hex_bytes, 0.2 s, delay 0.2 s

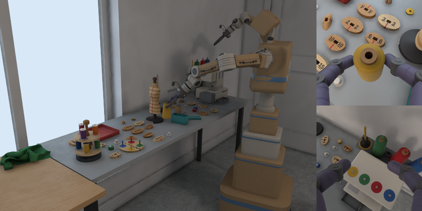R 478 241 2516, -69 71 14, 19 0 98, 53, tips 0 -35 146, 0 34 146. L 58 556 1791, -71 70 4, 5 0 100, 38, tips 0 27 145, 0 -27 146. Base. Camera 721, 0 30 95, 100 0 0

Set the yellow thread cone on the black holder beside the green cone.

8008008008008008009568008008008008008008E79D56C67647EC899D0E800800800800800800800800800
